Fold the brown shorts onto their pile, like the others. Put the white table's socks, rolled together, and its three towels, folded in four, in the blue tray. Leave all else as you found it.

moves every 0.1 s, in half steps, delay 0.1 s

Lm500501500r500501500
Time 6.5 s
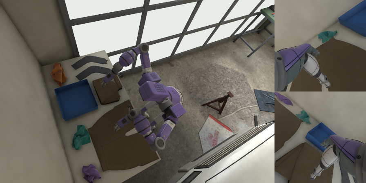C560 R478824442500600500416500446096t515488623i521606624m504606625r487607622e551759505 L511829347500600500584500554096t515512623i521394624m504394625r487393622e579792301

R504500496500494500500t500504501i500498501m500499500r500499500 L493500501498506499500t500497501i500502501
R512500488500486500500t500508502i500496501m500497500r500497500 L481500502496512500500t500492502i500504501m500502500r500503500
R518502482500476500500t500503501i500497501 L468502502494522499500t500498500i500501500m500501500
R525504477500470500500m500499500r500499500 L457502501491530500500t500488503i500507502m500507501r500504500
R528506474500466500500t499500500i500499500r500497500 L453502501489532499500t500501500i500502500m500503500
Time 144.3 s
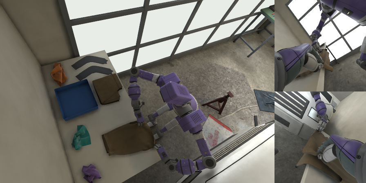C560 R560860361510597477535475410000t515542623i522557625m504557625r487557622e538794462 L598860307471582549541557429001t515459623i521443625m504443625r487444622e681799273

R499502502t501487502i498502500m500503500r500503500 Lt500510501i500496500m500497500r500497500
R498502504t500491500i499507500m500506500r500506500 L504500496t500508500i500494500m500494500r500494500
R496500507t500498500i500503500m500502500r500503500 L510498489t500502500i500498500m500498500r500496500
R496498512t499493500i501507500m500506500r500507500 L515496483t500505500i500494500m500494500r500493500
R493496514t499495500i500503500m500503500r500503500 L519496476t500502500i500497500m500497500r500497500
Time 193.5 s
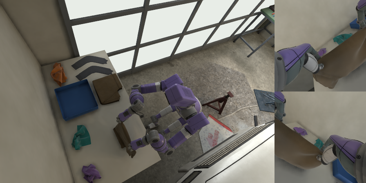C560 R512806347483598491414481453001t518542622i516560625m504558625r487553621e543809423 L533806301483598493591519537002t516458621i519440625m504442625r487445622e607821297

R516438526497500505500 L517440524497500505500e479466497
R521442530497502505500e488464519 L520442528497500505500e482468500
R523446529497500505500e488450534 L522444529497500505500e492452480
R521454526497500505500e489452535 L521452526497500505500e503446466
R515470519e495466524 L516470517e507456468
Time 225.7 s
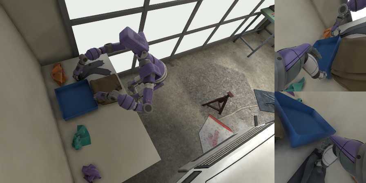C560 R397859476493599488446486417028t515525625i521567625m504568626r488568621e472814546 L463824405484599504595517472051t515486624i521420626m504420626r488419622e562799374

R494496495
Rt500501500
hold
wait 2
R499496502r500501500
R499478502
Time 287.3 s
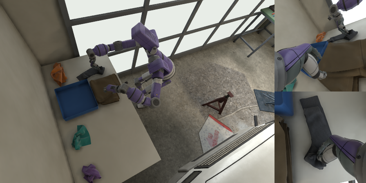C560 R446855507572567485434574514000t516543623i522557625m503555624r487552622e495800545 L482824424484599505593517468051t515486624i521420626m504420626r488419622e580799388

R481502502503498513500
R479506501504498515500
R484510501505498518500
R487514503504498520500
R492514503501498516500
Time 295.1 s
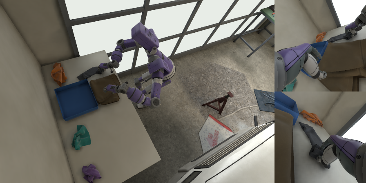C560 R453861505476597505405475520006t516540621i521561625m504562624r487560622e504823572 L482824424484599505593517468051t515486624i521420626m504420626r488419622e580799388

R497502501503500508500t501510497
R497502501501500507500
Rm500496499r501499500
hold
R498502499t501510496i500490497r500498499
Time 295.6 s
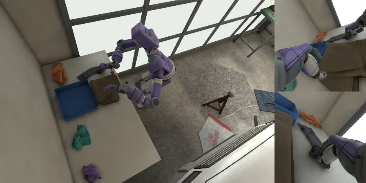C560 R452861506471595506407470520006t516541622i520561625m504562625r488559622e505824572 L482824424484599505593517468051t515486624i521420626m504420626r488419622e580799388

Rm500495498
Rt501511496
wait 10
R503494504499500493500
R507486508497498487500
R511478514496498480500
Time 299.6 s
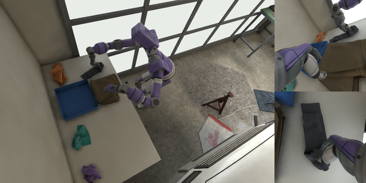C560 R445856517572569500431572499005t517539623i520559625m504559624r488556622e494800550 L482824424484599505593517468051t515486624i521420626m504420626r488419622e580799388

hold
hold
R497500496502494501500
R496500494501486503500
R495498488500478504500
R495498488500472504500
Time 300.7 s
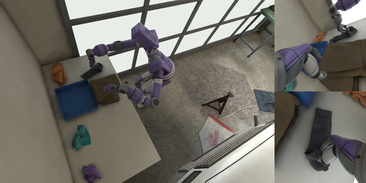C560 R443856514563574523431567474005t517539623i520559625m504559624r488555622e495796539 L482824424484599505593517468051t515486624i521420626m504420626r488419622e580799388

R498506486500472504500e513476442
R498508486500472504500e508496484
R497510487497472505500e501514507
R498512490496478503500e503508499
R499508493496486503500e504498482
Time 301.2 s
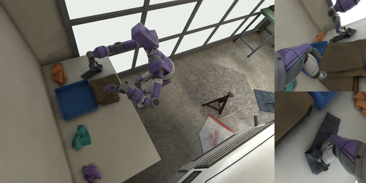C560 R442858511553576536437565457005t518539623i520559625m504559624r488555622e497794533 L482824424484599505593517468051t515486624i521420626m504420626r488419622e580799388

R500504496e504496484
hold
R499502502500500500500
hold
R498500499
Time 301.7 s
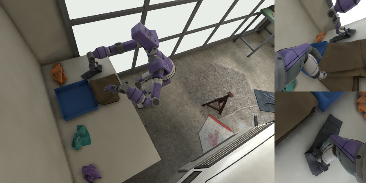C560 R442859510552577538438564455005t518539623i520559625m504558624r488555622e498794531 L482824424484599505593517468051t515486624i521420626m504420626r488419622e580799388

R496500498498500504500e489518532
R496500498497498505500t499514495i500490497e488534561
R494500499494498508500t499510497i500492498m501497500e490536569
R496500498490498511500t499509497i500493498m501498499
R496498496489498513500t498505498i500495498m500499499r500501500
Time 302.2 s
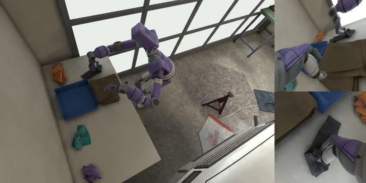C560 R440859510547580536435559452006t518538623i521559625m504559625r488555622e496799540 L482824424484599505593517468051t515486624i521420626m504420626r488419622e580799388

R494498495489498513500t498499500i500499499m500501500r500504500
R494498495488498516500t497491501i500505500m500506501r500508500
R494498495485498517500t498493501i500503501m500503501
R494498495485498517500t498488500i500509500m500508500r500509500
R492496494485498517500t499494500i500502500m500502500r500503500
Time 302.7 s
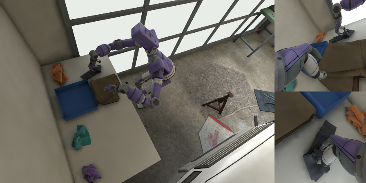C560 R438859508535590527429544445018t515531624i521563626m504563626r488563622e495806555 L482824424484599505593517468051t515486624i521420626m504420626r488419622e580799388

R494486495486500520500t500493500i500506500m500506500r500506500
R494476495486502520500t500499500i500502500m500502500r500503500
R496472498484506519500t500496500i500506500m500506500r500507500
R499472502484508519500t500499500i500502500m500502500r500502500
R506472505486510520500t500495500i500505500m500506500r500505500
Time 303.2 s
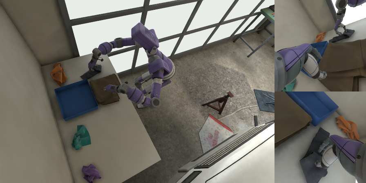C560 R436854506519597514422523442033t515523624i521571625m504571625r488572622e497810566 L482824424484599505593517468051t515486624i521420626m504420626r488419622e580799388

R510472507487510518500t500498500i500502500m500502500r500502500
R510478507488508514500t500496500i500504500m500504500r500504500
R506486505493506510500
R505494503
hold
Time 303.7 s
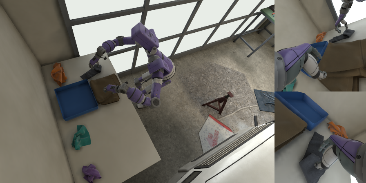C560 R438848508506600504416507447043t515518624i521576625m504576626r488577622e500813577 L482824424484599505593517468051t515486624i521420626m504420626r488419622e580799388

hold
hold
R504500502500504500500t500498500i500502500m500502500r500502500
R506500505499508502500
R509500509499512502500t500495500i500505500m500505500r500505500
R512500508498514504500t501498500i500502500m500502500r500502500
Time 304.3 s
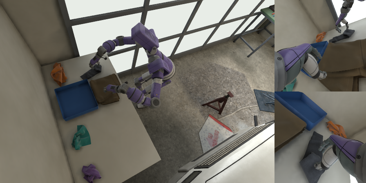C560 R439848508505600503414506450047t514516624i521578625m504578626r488578622e501814578 L482824424484599505593517468051t515486624i521420626m504420626r488419622e580799388

R512502508498514504500t501493500i500506500m500506500r500506500
R510502507498514504500t500498500i500502500m500502500r500502500
R508502506497514501500t500493500i500506500m500506500r500506500
R509502504496514503500t500498500i500502500m500502500r500502500
R507506504497508505500t500493500i500507500m500506500r500507500
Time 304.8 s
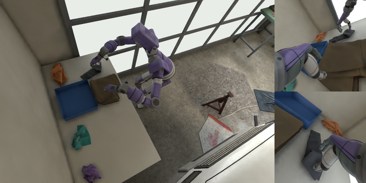C560 R441849510503600501408503462061t515509624i521585626m504585626r488585622e503816580 L482824424484599505593517468051t515486624i521420626m504420626r488419622e580799388

R508512502499502506500t500498500i500502500m500502500r500502500
R507516504499500506500t500493500i500506500m500506500r500506499
R505520503497500505500t500497500i500502500m500502500r500502499
R504526502496500507500t500493500i500507500m500507500r500507500e512510512
R502530501496500507500
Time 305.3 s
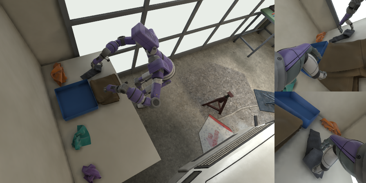C560 R443852511498600499407497464074t515502624i521591626m504591626r487592621e505819583 L482824424484599505593517468051t515486624i521420626m504420626r488419622e580799388

R502534501497500505500
R502534501498500504500
R500526500
R500518500499500502500
hold
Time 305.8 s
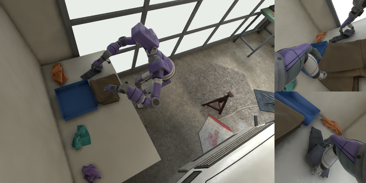C560 R443860511494600497407493464083t515498624i521596626m504596626r487596622e508823585 L482824424484599505593517468051t515486624i521420626m504420626r488419622e580799388

hold
R500500500
hold
Rt500503500i500498500m500498500r500498500
R498500499501500503500i500499500m500500499r500495500
R496500498500500504500t500508501i500497501m500498500r500495500
R496500498t500503500i500497500m500496500
R496500498498500504500t500504500m500495500r500496500
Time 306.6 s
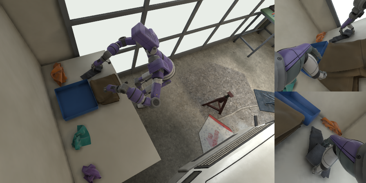C560 R443861510492600497407491464078t515502625i521594626m504595625r487592622e509823585 L482824424484599505593517468051t515486624i521420626m504420626r488419622e580799388

R496500500m500495500
R496500500498500504500t500503500i500498500m500495500r500496500
R496500500t500503500i500497500m500495500r500497500
R496500498498500504500t500504500i500494500m500495500r500495500
R496500498i500497500m500496500
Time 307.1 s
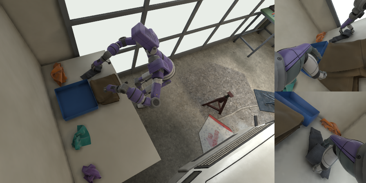C560 R442861510489599496407488464067t515506625i521590626m504587625r488587622e509824585 L482824424484599505593517468051t515486624i521420626m504420626r488419622e580799388

R496500498498500504500t500504500i500495500m500495500r500495500
R495500497m500496500r500496500
R496500498500500504500t500504500i500495500m500495500r500495500
R496502498t500504500m500496500r500496500
R496502498498500504500t500506500i500496500m500495500r500495500
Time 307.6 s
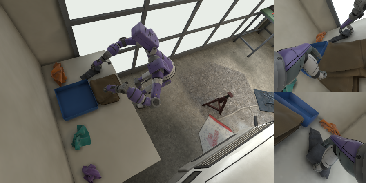C560 R440860510486599495408485464055t515511625i521583626m504580625r488580622e509824585 L482824424484599505593517468051t515486624i521420626m504420626r488419622e580799388

R496502498497500505500t500504500i500495500m500496500
R496500498496500509500t500506500i500495500m500495500r500495500
R496500500497500510500i500494500m500496500
R496500500497500510500t500507500i500494500m500495500r500494500
R496500498496500509500t500505500i500493500m500496500
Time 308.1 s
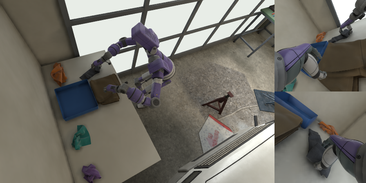C560 R439860509481598493409479464042t515517625i521575626m504572625r488573622e511826586 L482824424484599505593517468051t515486624i521420626m504420626r488419622e580799388

R496500498496500509500t500505500i500493500m500495500r500495500
R496500498497500510500t500505500m500496500
R498500499497500510500t500506500i500494500m500495500r500495500
R500500500496500507500t500506500m500496500
R500500500t500506500
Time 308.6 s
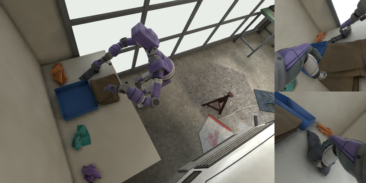C560 R438860509473596490411471465026t515524625i521566626m504565626r488566622e513828587 L482824424484599505593517468051t515486624i521420626m504420626r488419622e580799388

R500500500499500502500t500505499i500495499m500498499r500496500
Rt501511497i500491498m500496499r500492500
Rt501517495i500489496m500494498
Rt501516495i500490497
Rm500496499r500497499
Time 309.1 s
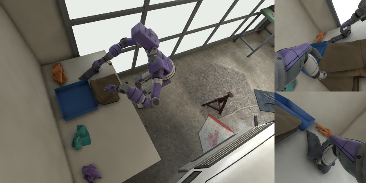C560 R438860509471595489411469466011t515533623i521558625m504560625r487558622e513828587 L482824424484599505593517468051t515486624i521420626m504420626r488419622e580799388

hold
Rt502514496i499491497m500496499r500497499
Ri499490497m500495499
Rt501515495r500497500
Rm501495498r500497500
Rt501516495i499489496r500496499
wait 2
R496484496502500496500m500495498
R490466493503500495500e478474491
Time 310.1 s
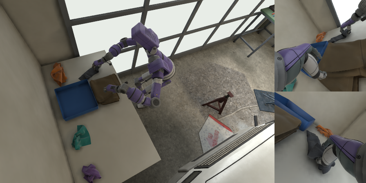C560 R438860509471595489411469466010t515533624i521558625m504558625r487554622e513828587 L482824424484599505593517468051t515486624i521420626m504420626r488419622e580799388

R485448490503500490500
R481440488504500488500
R476436486503500490500
R470436483504500493500
R469438480504500493500
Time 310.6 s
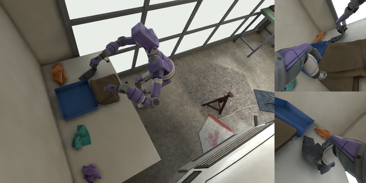C560 R433846506479597492409477465010t515533624i521557625m504558625r487554622e506820583 L482824424484599505593517468051t515486624i521420626m504420626r488419622e580799388

R468438480504500493500
R466442479503500495500
R463440480503500495500
R465442480501500494500
R465440480501500494500
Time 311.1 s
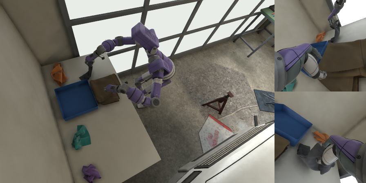C560 R425830501485599494408484464010t515533624i521557625m504557625r487554622e498810572 L482824424484599505593517468051t515486624i521420626m504420626r488419622e580799388

R465440480503500495500t502517494
R466440483503500495500
R465440485502500496500
R463440489502502496500
R462442490502502496500
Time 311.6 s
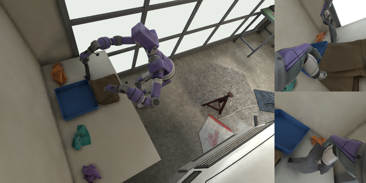C560 R415813496491599496407490464009t515533624i521557625m504557625r487553622e493793556 L482824424484599505593517468051t515486624i521420626m504420626r488419622e580799388

R462442490502500496500
R470454492502500496500
R480470495
hold
R496494500
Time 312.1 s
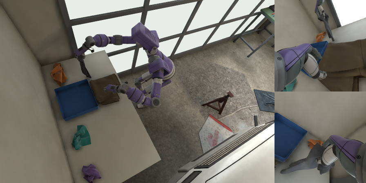C560 R409804494494600497407493464009t515533624i521557625m504557625r487553622e493780545 L482824424484599505593517468051t515486624i521420626m504420626r488419622e580799388

hold
R500500500
hold
hold
hold
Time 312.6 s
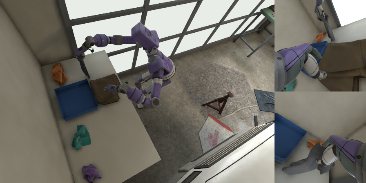C560 R408803495493600497407493464009t515532624i521557625m504557625r487553622e493780544 L482824424484599505593517468051t515486624i521420626m504420626r488419622e580799388

hold
hold
hold
hold
hold
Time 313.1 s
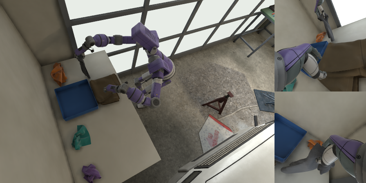C560 R408803495493600497407493464009t515532624i521557625m504557625r487553622e493780545 L482824424484599505593517468051t515486624i521420626m504420626r488419622e580799388

hold
hold
hold
hold
hold
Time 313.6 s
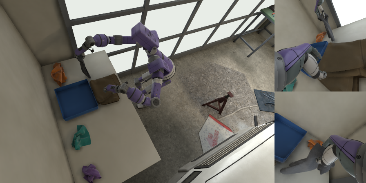C560 R408804495493600497407493464009t515532624i521557625m504557625r487553622e493780545 L482824424484599505593517468051t515486624i521420626m504420626r488419622e580799388

hold
R512508504501502498500
R523518507502504496500
R534528512503506495500e493534541
R540532513504508493500e497534543
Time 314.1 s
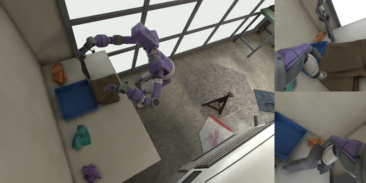C560 R412806495494600498406494466009t515532624i521557625m504557625r487553622e493783548 L482824424484599505593517468051t515486624i521420626m504420626r488419622e580799388

R543538512503508490500
R542540510503506490500
R541542511503506490500
R539542511503506490500
R539544511503506490500
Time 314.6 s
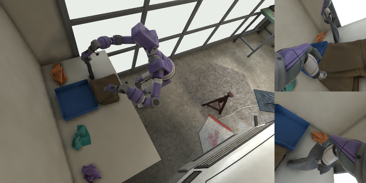C560 R423816499501600501404502472009t515532624i521557625m504557625r487553622e493792557 L482824424484599505593517468051t515486624i521420626m504420626r488419622e580799388

R539542511503504490500
R541544511503504490500
R539542511503506490500
R540540509503506490500
R542540510502506487500
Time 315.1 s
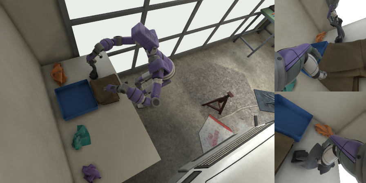C560 R435828502510599503403510477009t515532624i521557625m504557625r487553622e495803564 L482824424484599505593517468051t515486624i521420626m504420626r488419622e580799388

R543538512503506486500
R544536511503506481500e506514514
R544534511503506479500
R545534513504506478500
R546532511504504478500
